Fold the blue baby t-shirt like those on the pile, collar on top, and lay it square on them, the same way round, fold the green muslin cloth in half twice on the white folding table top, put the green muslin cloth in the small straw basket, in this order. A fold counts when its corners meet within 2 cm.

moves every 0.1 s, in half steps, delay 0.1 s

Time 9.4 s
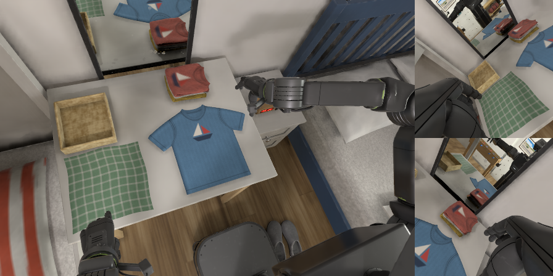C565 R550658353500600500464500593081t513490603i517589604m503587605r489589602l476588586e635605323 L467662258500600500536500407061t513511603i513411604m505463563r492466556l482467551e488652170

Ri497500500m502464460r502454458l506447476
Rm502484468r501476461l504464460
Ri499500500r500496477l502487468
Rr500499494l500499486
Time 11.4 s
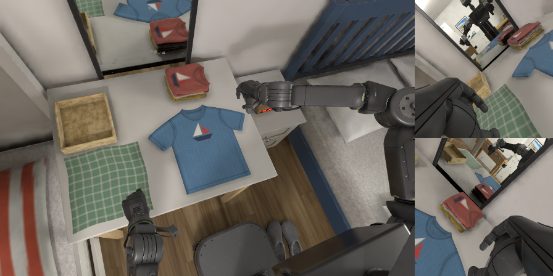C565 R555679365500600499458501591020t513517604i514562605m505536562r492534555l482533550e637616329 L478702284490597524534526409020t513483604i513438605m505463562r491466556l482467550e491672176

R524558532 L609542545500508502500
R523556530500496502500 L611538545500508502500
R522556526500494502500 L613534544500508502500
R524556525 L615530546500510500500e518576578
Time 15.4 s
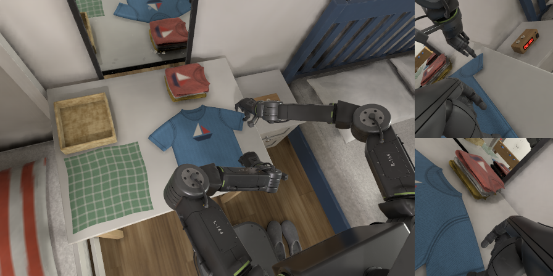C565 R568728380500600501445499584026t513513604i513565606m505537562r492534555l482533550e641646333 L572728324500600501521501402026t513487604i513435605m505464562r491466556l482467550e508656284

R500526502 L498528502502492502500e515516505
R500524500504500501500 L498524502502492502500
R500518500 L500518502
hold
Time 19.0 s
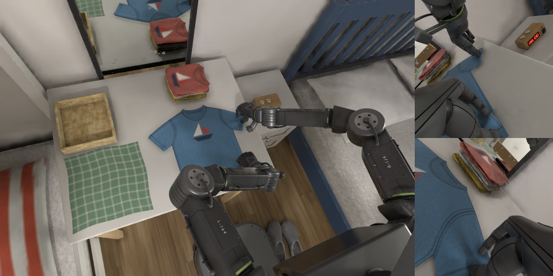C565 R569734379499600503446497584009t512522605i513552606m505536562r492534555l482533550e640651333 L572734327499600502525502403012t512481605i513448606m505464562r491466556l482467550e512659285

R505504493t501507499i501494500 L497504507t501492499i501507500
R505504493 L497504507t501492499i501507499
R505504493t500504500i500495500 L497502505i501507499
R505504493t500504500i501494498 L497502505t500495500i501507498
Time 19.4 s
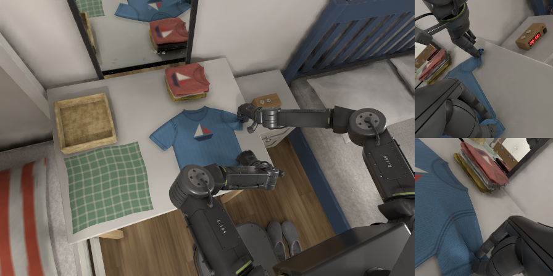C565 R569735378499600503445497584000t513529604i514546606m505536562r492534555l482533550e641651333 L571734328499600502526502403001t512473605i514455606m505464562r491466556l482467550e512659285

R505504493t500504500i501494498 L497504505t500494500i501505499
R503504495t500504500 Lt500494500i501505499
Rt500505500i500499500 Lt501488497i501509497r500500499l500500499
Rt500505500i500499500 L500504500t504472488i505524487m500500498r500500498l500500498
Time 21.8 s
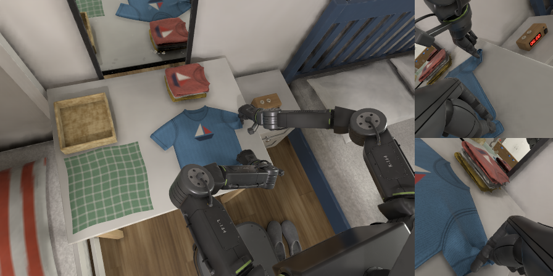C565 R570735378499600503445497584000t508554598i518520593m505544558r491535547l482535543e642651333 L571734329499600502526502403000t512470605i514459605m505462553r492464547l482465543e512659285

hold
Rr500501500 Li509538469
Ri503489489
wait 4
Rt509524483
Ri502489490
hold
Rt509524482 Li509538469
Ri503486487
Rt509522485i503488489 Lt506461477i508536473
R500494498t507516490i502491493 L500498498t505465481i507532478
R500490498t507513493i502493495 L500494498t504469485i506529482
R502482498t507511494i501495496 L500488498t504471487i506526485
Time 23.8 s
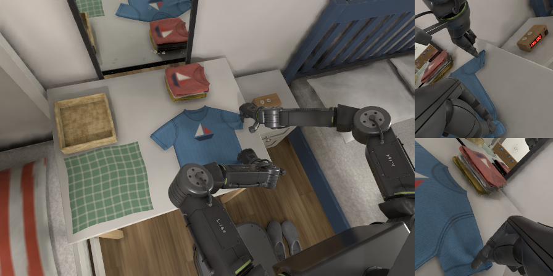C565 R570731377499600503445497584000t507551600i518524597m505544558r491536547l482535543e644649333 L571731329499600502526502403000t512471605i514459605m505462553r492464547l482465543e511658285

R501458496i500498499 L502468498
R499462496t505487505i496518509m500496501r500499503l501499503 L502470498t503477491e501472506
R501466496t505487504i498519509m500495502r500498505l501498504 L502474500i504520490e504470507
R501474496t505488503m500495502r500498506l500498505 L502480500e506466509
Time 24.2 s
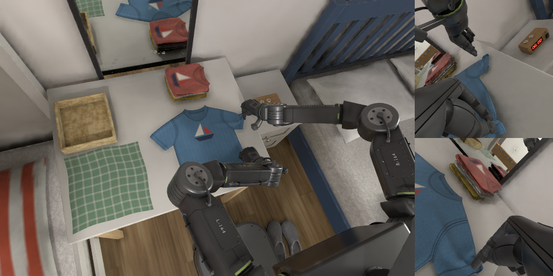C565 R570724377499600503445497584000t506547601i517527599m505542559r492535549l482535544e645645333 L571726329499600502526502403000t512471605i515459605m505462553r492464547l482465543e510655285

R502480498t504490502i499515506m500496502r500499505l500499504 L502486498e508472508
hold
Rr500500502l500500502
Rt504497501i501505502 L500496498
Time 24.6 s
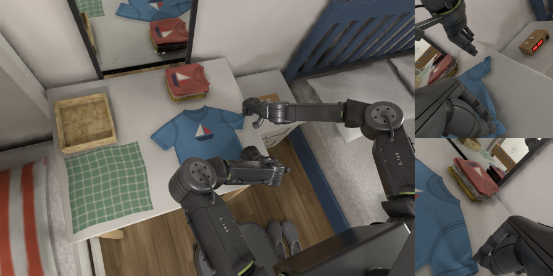C565 R570721377499600503446497584000t507540602i516537603m505537562r492534554l482533549e646642333 L572724329499600502526502403000t512471605i514459605m505462553r492464547l482465543e511650286

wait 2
Ri500505502
Rr500500499 Li504519490
Rt502497501i501505502l501500499
Rt501493502i501510503m500500503
Rt501477504i502526505m500503518
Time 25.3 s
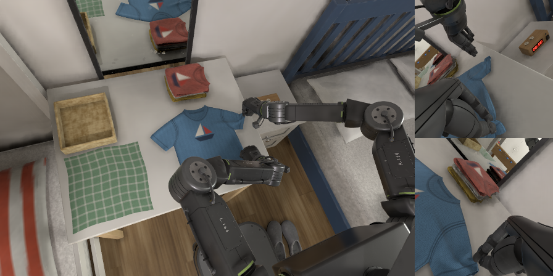C565 R570721377499600503445497584000t508540602i517537604m505537562r492534554l482533549e646642333 L572724329499600502526502403000t512471605i514459605m505462553r492464547l482465543e511649286

Rt500466504i505542502m499522537r500500501l500500501
Rt502459500i504542499m500543539
Rt503467497m499549525
Rt503480497i501514497m502529509
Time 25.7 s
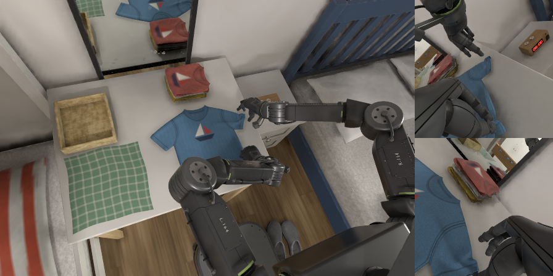C565 R570721377499600503445497584055t509503606i521578607m504564603r492534555l482533550e646642333 L572724329499600502526502403000t512471605i514459605m505462553r492464547l482465543e511649286

Rt502491498i500508498m501516500
hold
Ri499503499
hold
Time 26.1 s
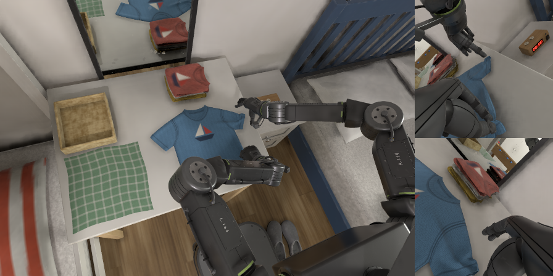C565 R570721377499600503445497584081t511489603i521587605m505588606r492534555l482533550e646642333 L572724329499600502526502403000t512471605i514459605m505462553r492464547l482465543e511649286

Rt501500500
Rt501508502i499497501m500498500
R500500498t501514502i499491501m500492500
R500502498t500516501i500488501m500489500
R497506497500502500500t500512500i500489500m500489500
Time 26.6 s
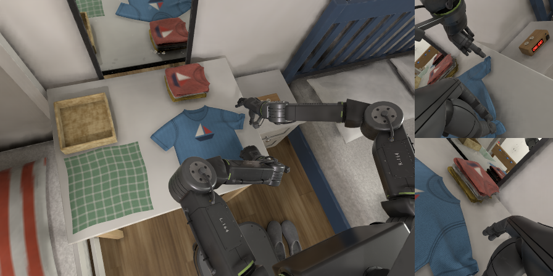C565 R570721377499600503445497584078t513495604i520585606m505587606r492534555l482533550e646642333 L572724329499600502526502403000t512471605i514459605m505462553r492464547l482465543e511649286

R495510497500504500500t500510500i500491500m500489500
R493514497i500490500m500488500
R494516499500506502500t500507500i500500499m500499500
R494516499502506502500t500512499i500499500m500499500r500500499l500500499
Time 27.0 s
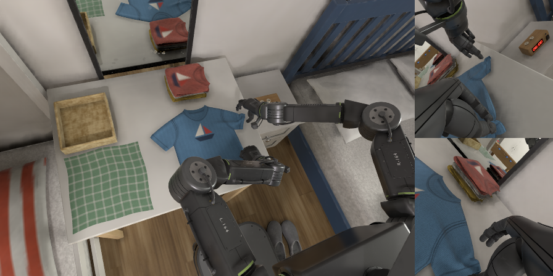C565 R569723377499600502447497585049t513510605i520571606m505572606r492534555l482533550e645644333 L572724329499600502526502403000t512471605i514459605m505462553r492464547l482465543e511649286

R494516499502506502500t500501500i500498500m500496500r500500501l500499500
R493518497502506500500t500501500i500496500m500496499r500500501l501500500
R494518499500506500500t501507499i500492500m500492499r500500499l500500499
R494518499500506500500t500497500i500498500m500498500r500501500l500500501
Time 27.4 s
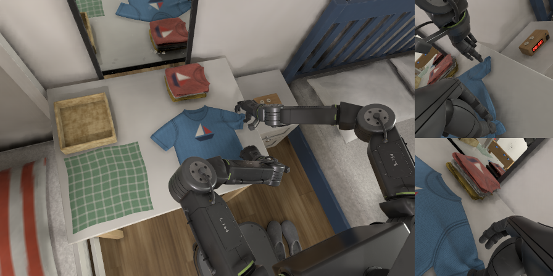C565 R568726377498600503450496586041t513515605i520568606m505568605r492534556l482533550e643646333 L572724329499600502526502403000t512471605i514459605m505462553r492464547l482465543e511649286

R492518500500506500500r500501500l500500501
R491518498502506500500r500500501
R491516498502506502500
R493516497502506502500
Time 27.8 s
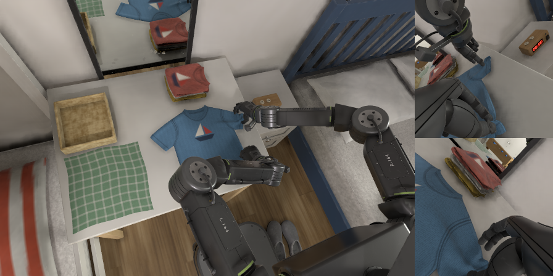C565 R567730378499600503453497588040t512513604i520566606m505566605r492534555l482533550e641649333 L572724329499600502526502403000t512471605i514459605m505462553r492464547l482465543e511649286

R496514499
R498510498500504500500
R498506498
R498504498500502500500
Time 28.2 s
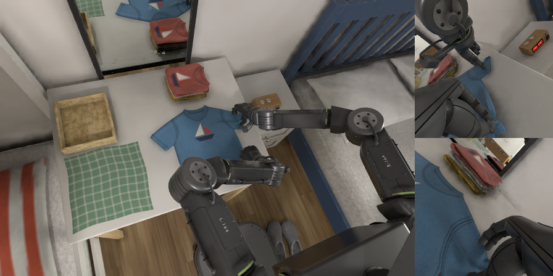C565 R566732378498600504455496589041t512512605i520566606m505566605r492534556l482533550e639651333 L572724329499600502526502403000t512471605i514459605m505462553r492464547l482465543e511649286

R500500498
hold
R502498498
hold
hold
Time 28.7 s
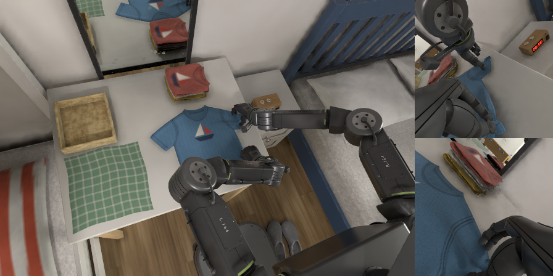C565 R566733378498600504456496590041t512512605i520566606m505566605r492534556l482533550e639652333 L572724329499600502526502403000t512471605i514459605m505462553r492464547l482465543e511649286

hold
R500502498
R500504498
R500506498
R502504498
R502504498
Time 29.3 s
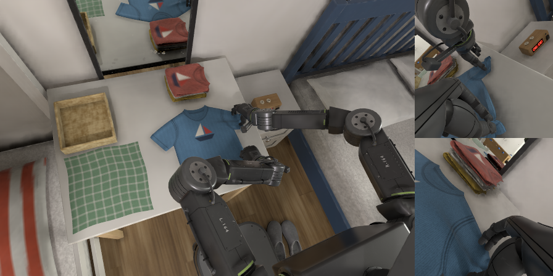C565 R566733378498600504456496590041t512512605i520566606m505566605r492534556l482533550e638652332 L572724329499600502526502403000t512471605i514459605m505462553r492464547l482465543e511649286

R502504498
R500504498
R499504496
R499504496
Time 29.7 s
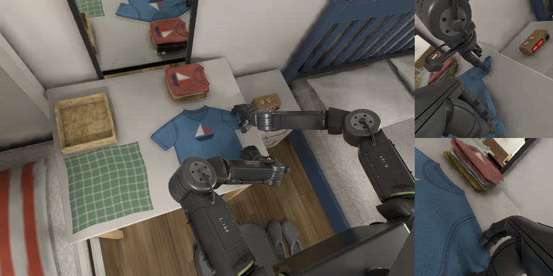C565 R566734378498600504456496590041t513512605i520566606m505566605r492534556l482533550e638653332 L572724329499600502526502403000t512471605i514459605m505462553r492464547l482465543e511649286

hold
R500504498
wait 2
Rt501503500i500497500m500497500
R502504498t501506500i500495500m500495500
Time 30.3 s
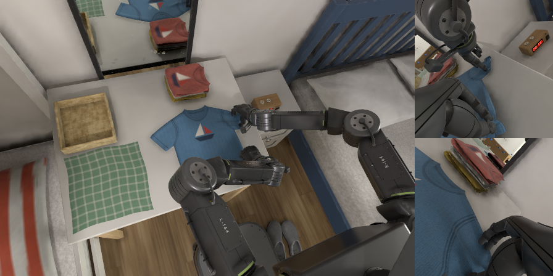C565 R566735378498600503456496590041t512513604i520566606m505566605r492534556l482533550e638653332 L572724329499600502526502403000t512471605i514459605m505462553r492464547l482465543e511649286

Ri500494500
R501502496i500494500m500495500
R501502496t501505500i500494500m500495500
R501504496i500494500m500495500
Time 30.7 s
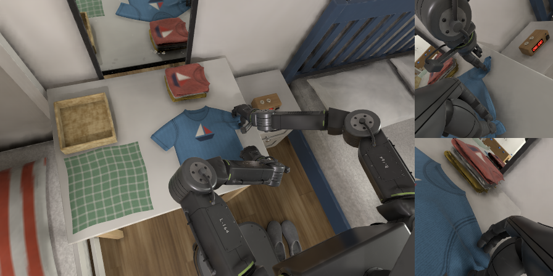C565 R566735377498600503456496590031t512516604i520560606m505560605r492534556l482533550e638653332 L572724329499600502526502403000t512471605i514459605m505462553r492464547l482465543e511649286

R503504495t501504500i500494500m500495500
R503502495t500505500i500494500m500495500
R503502495i500494500m500495500
Rt500505500i500493500m500495500
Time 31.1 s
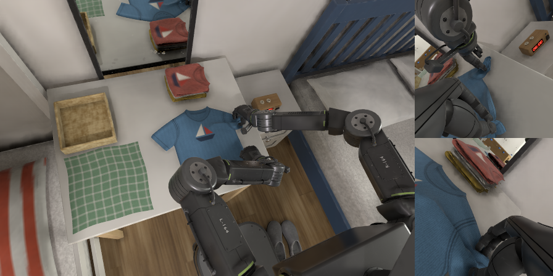C565 R566735377498600504456496590021t512519604i520553606m505554605r492534556l482533550e639653332 L572724329499600502526502403000t512471605i514459605m505462553r492464547l482465543e511649286

R501504496t501505500i500493500m501495500
R503504495t501505500i500493500m501495500
Rt501505500i500493499m500495500
R503502495t501506500i500492498m500494500
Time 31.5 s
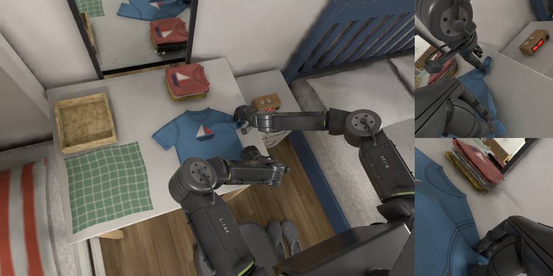C565 R566735376498600504456496590011t512524605i520546606m506548606r492534556l482533550e639653332 L572724329499600502526502403000t512471605i514459605m505462553r492464547l482465543e511649286

Rt500506500m500494500
R501504496t500506500m500494500
Rt500507499m500494499
Rt501511497i498494498m499495497r500500499l500500499
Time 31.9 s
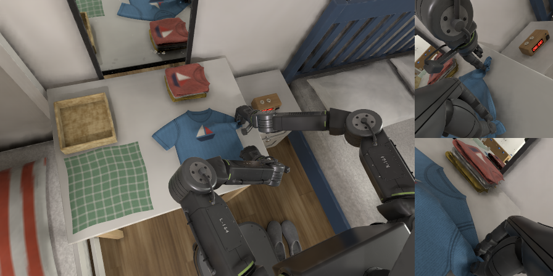C565 R566734376498600504456496590003t512526605i521541605m506543606r492534556l482533550e639653332 L572724329499600502526502403000t512471605i514459605m505462553r492464547l482465543e511649286

R502504498t502520493i496490496m498491495r500500497l500500498
Rt503527489i494488494m498488492l501500498
R502502498l501500498
Rr500500498l501500498
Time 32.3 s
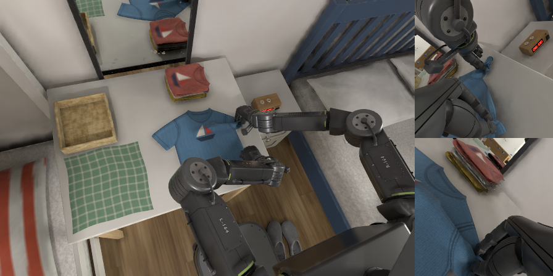C565 R566734376498600504456496590001t513527605i522540605m504542606r492534553l482533549e639653332 L572724329499600502526502403000t512471605i514459605m505462553r492464547l482465543e511649286

Rr500500498
Rr500500498l500500498
Rr500500498l500500498
Rr500500498
Rr500500498l500500498
R500498498r500500498
R500492498r500501498l500501499 L502496500
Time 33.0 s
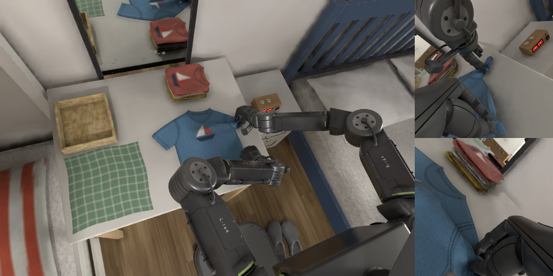C565 R567734376498600504456496590001t513527605i523540605m505542606r492534549l482533545e640653332 L572724329499600502526502403000t512471605i514459605m505462553r492464547l482465543e511649286

R499484496l500501499 L502492500
R501472496 L504488499
R501460496r499501499l500501499 L506484499
R501450496 L506480501
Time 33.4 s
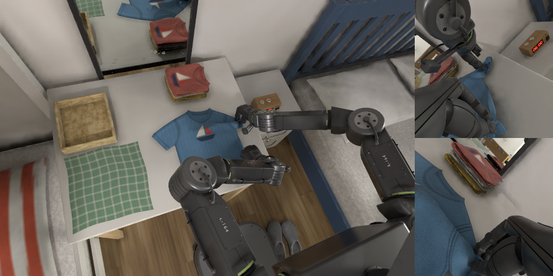C565 R567732376498600504456496590001t513527605i522540605m505542606r492534548l482534544e640651333 L572723329499600502526502403000t512471605i514459605m505462553r492464547l482465543e511649286

R501444496 L506478501e507484505
R501442496r500501499 L506476501e510476506
R499440496 L506476501e512468508
R501440496 L506476501e512466508
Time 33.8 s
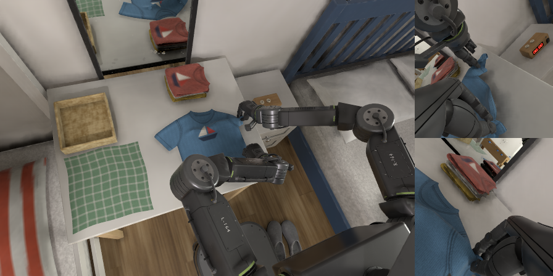C565 R567723376498600504456496590001t513527605i522540605m505542606r491535547l482535543e643646333 L573719330499600502526502403000t512471605i514459605m505462553r492464547l482465543e512646287

R501440494 L506476501e510470506
R501438496 L507476503e505478505
R499442496e504476501 L508476500e507480503
R499450496e506472499 L506480501e511478504
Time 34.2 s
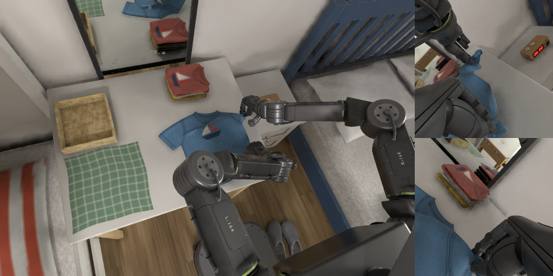C565 R567713375498600504456496590001t513527605i522540605m505542606r491536547l482535543e645640333 L574715330499600502526502403000t512471605i514459605m505462553r492464547l482465543e514641288

R501460496 L506484499e507474503
R502468498 L504486501e511472504
R501478496 L502490500e509478502
hold
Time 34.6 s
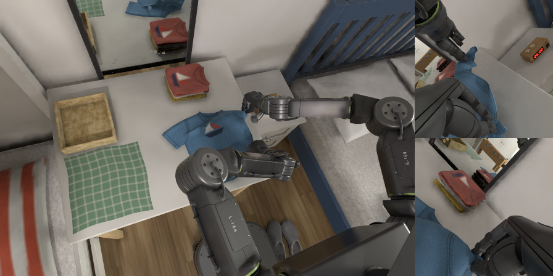C565 R567706375498600504456496590001t513527605i522540605m505542606r491536547l482535543e646635333 L575713331499600502526502403000t512471605i514459605m505462553r492464547l482465543e515637289

hold
hold
R500498498
hold
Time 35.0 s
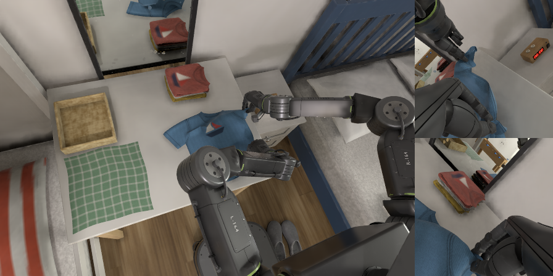C565 R567705375498600504456496590001t513527605i522540605m505542606r491536547l482535543e646635333 L575713331499600502526502403000t512471605i514459605m505462553r492464547l482465543e516635289

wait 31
R502490498 L502490498
R502480498 L503482497
R502466500 L508470498
R504456499 L510460498
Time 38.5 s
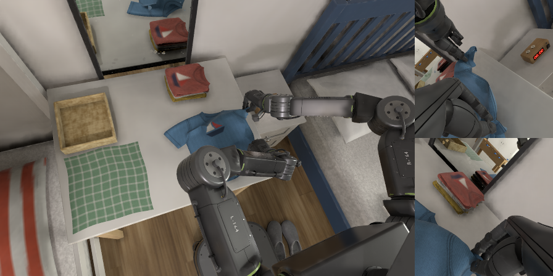C565 R567704375498600504456496590001t513527605i522540605m505542606r491536547l482535543e647634333 L575711331499600502526502403000t512471605i514459605m505462553r492464547l482465543e516635289

R504444499 L514448499e512454499
R506434501 L514438499e516438496
R506428501 L516432500e517430494
R506426501 L516430500e523430491
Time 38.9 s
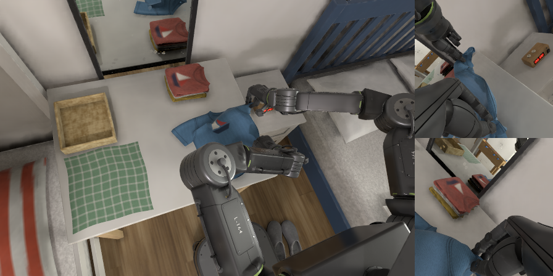C565 R568695375498600504456496590001t513527605i522540605m505542606r491536547l482535543e649629332 L578702331499600502526502403000t512471605i514459605m505462553r492464547l482465543e517628288

R504424501 L516428500e522428487
R504424501 L516426500e517436486
R506424501 L516426498e513446485
R506424499 L514428499e514444482
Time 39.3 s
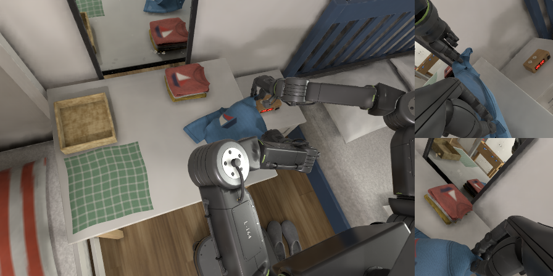C565 R569682376498600504456496590001t513527605i522540605m505542606r491536547l482535543e651623331 L581690331499600502526502403000t512471605i514459605m505462553r492464547l482465543e521616287

R506424499 L514428499e517440478
R504422499 L515426501e517444478
R506424499 L513426501e511452477
R504424499 L513426501e515450476
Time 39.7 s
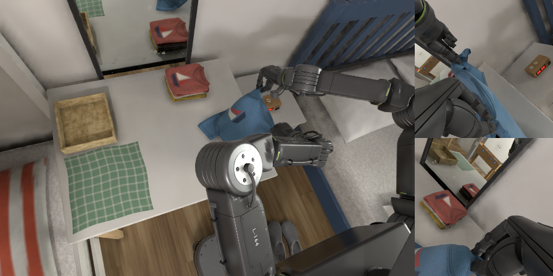C565 R570670376498600504456496590001t513527605i522540605m505542606r491536547l482535543e653618329 L583678332499600502526502403000t512471605i514459605m505462553r492464547l482465543e524606283

R504426499 L513426501e518446471
R504426499 L513426501e517452474
R506426499 L515426501e511464477
R503424497 L513426501e508470480
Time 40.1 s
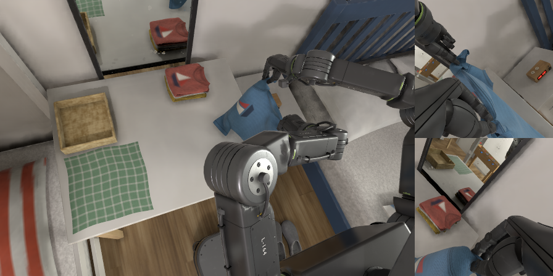C565 R571657377498600504456496590001t513527605i522540605m505542606r491536547l482535543e653613328 L585666332499600502525502403000t512471605i514459605m505462553r492464547l482465543e526598279

R504426499 L511426502e516462472
R503428497 L511426502e518460471
R503434497 L510432500e517466476
R503442497 L510442498e511478483
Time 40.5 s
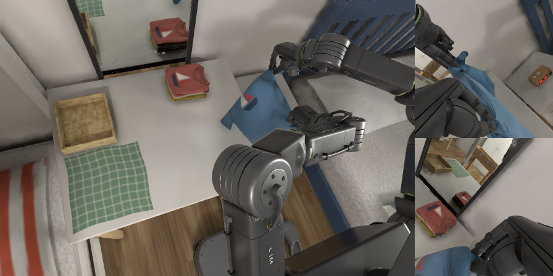C565 R571645377498600504456496590001t513527605i522540605m505542606r491536547l482535543e653609326 L587654333499600502525502403000t512471605i514459605m505462553r492464547l482465543e529591274

R502454500 L506456499e508484488
R500468498 L504468499e509486488
R500480498 L502480500
hold
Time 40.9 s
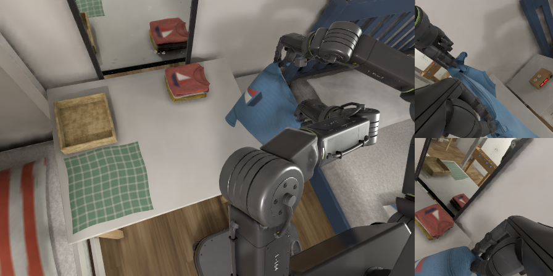C565 R572638377498600504456496590001t513527605i522540605m505542606r491536547l482535543e652606324 L589647333499600502526502403000t512471605i514459605m505462553r492464547l482465543e531587271

hold
hold
hold
hold
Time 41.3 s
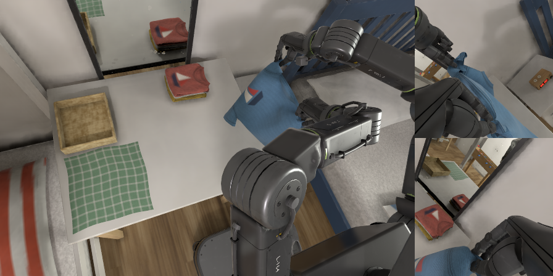C565 R572637377498600504456496590001t513527605i522540605m505542606r491536547l482535543e652605324 L589646333499600502525502403000t512471605i514459605m505462553r492464547l482465543e531587271

L499498496
hold
hold
hold
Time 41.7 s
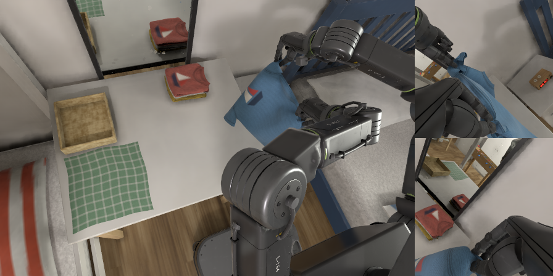C565 R572637377498600504456496590001t513527605i522540605m505542606r491536547l482535543e652605324 L589646333499600502525502403000t512471605i514459605m505462553r492464547l482465543e531587271

hold
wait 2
R506498499502500498500 L504498499502500498500
R515498503 L508498500503500495500
R526498506503500493500 L515498505503500493500
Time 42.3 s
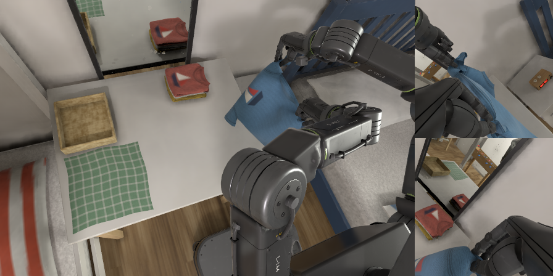C565 R572637377499600504456496590001t513527605i522540605m505542606r491536547l482535543e652605324 L589646333499600502526502403000t512471605i514459605m505462553r492464547l482465543e531587271

R535500510502500491500 L522500507504500491500
R546500514504500489500 L531500509505500487500
R555500518505500487500 L536500512507500484500
R560500519507500486500e525492492 L540500514506500482500
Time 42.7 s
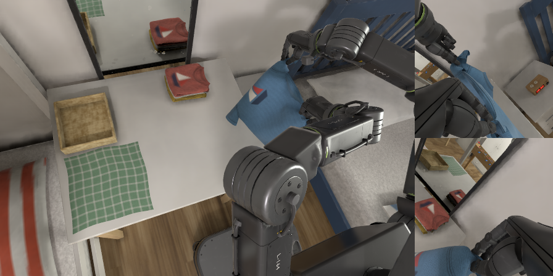C565 R579637380503600506456497590001t513527605i522540605m505542606r491536547l482535543e655606324 L593646335505600505526503403000t512471605i514459605m505462553r492464547l482465543e532588272

R562500521507500484500e524484486 L540500514506500482500
R562500521507500484500e524486486 L542500513508500482500
R562500521507500484500 L542502513508500482500
R560502519507500484500 L542502515508500480500e505532530
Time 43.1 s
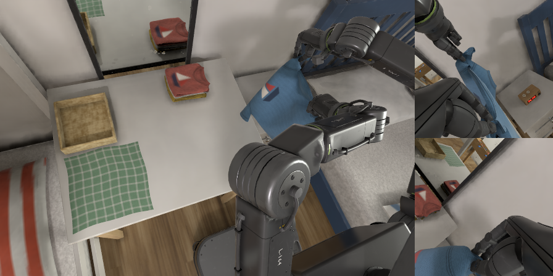C565 R590638384512599509455497589001t513527605i522540605m505542606r491536547l482535543e660604322 L601646338515599508526504404000t512471605i514459605m505462553r492464547l482465543e535589274

R560506519506500482500 L545506517507500478500e498544537
R557512518506500482500 L543512517509500477500e495554542
R553522517506500482500 L541520517509500477500e497558542
R546536512505502485500 L536532514510500479500e495564542
